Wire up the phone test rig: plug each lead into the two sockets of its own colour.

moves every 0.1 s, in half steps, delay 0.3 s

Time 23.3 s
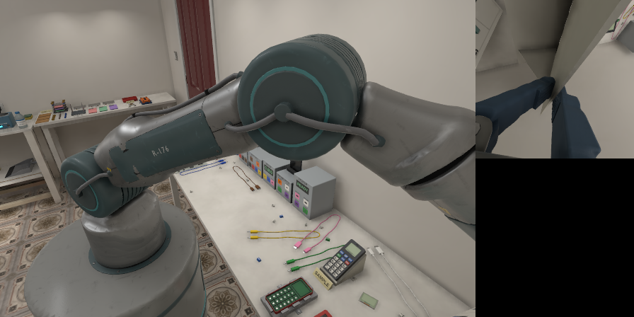C528 R616614313544571555477449583002e517517318

R502500500501488496500
R508512499501482496500
R510526498501480496500
R508540499503486495500
R502550500
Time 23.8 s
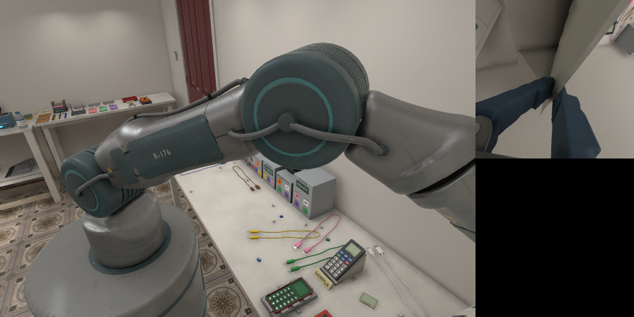C528 R617614313542570558472450582002e518519317

R496554501
R494550501500500500500
R496536501
R496516501
hold
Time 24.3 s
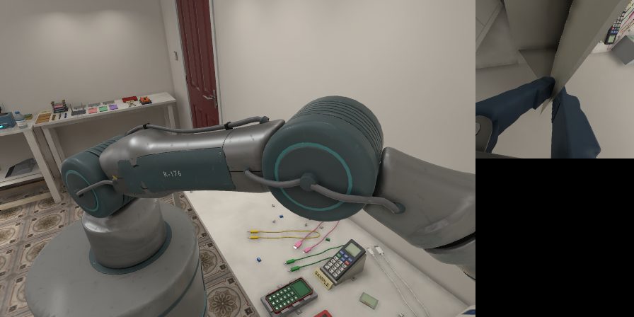C528 R619627313539569562464450579002e522532314

hold
hold
hold
hold
R496494503
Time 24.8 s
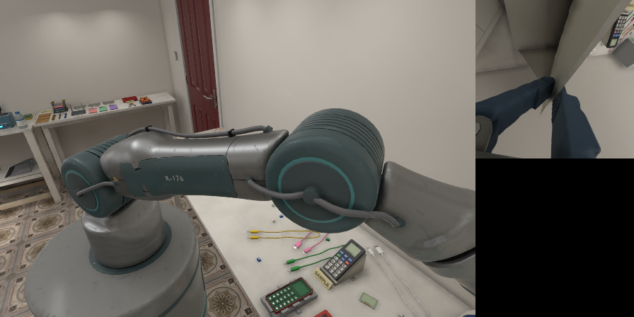C528 R619630313538569561464450579002e523535314

R495494505
hold
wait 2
R496504499500500500500
R498512498
R498516498500500502500
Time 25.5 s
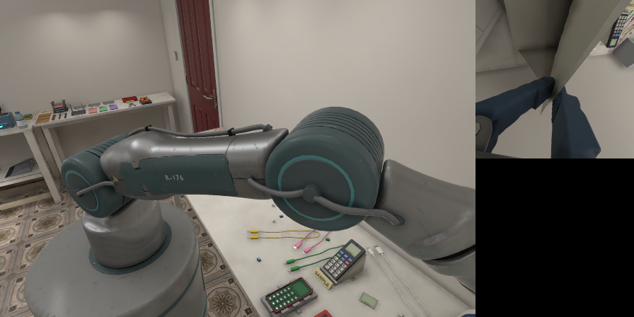C528 R619630313538569561464450579002e523535314

R496512501
R496508501
R494506501
hold
hold
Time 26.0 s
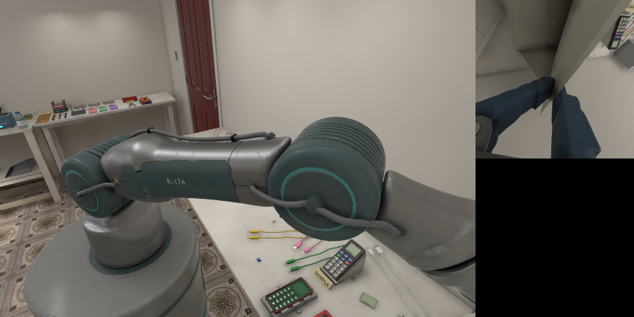C528 R619633312538569561464450579002e524538313

R494502503498500500524
R494498503
hold
R493496505
R491490506
R488480502
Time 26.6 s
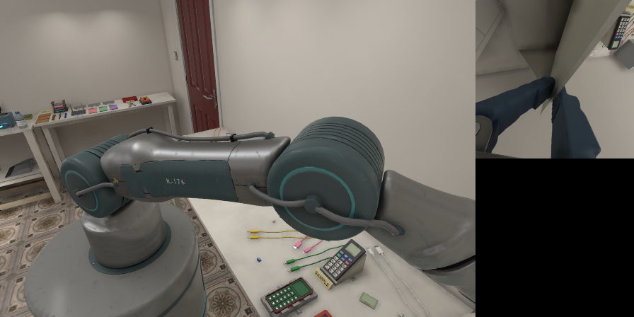C528 R619633312538569561464450579004e524538313

R480468489
R474456476
R469444461
R466444455
R476462468
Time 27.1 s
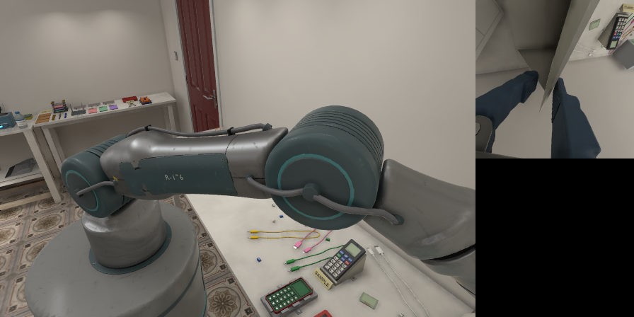C528 R617631312538570561465450579030e523534314

R488482488
hold
R499498504
hold
R496480501500500500496
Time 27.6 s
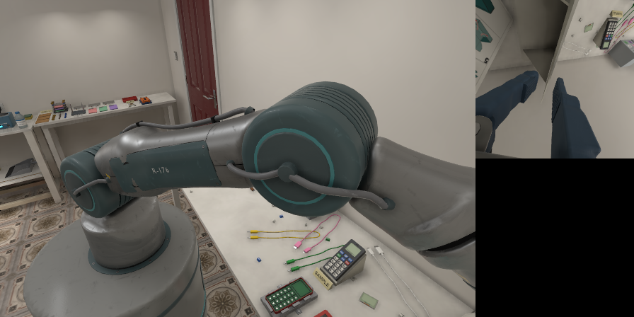C528 R612621304538570561465450579030e518527310

R494452501
R490420504498502500500
R485400507496504501500
R474392515492506501500
R461394523489510504500
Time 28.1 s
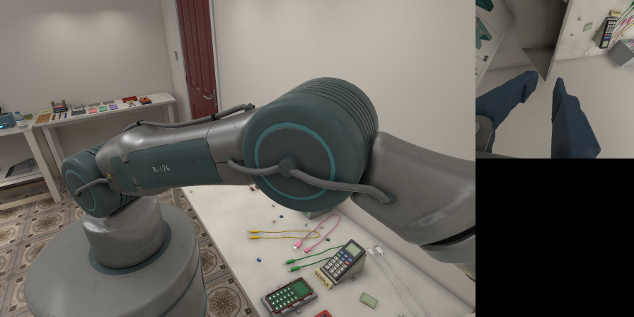C528 R612618304538570561465450579029e518525311

R446408538485514507500
R428430555485516507500
R418456569483516507500
R416476577483518509500
R419490583484520513500
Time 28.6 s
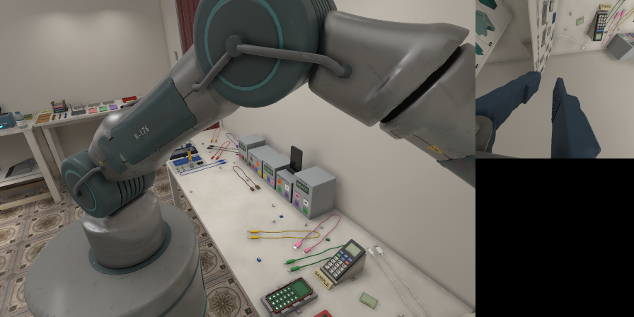C528 R605593309540575552472456585026e506500320

R422500588484522515500
R427502594484522515500
R431502597486522515500
R434502599488524514500
R438502600491524516500
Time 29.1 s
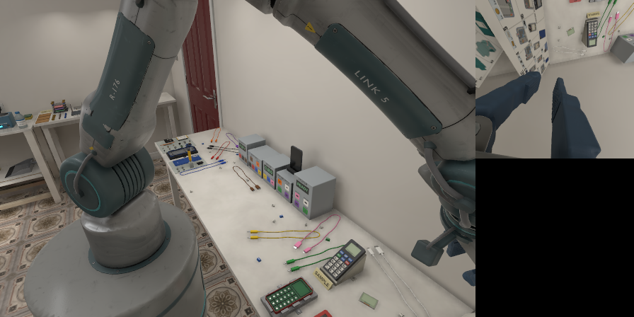C528 R585588328541585533491467594026e488477339

R440502601491526518500
R442502603495528517500
R443502605497530517500
R445502607501530516500
R449502608502530514500
